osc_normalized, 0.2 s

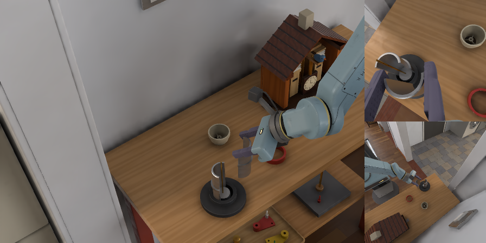R 500 387 162, 67 48 -57, 58 -81 1, 47. Camera -135 897 1080, 60 -34 -72, -56 -82 -9

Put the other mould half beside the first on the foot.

[-0.066, 0.162, -0.048, -0.004, 0.009, 0.046, -0.25]
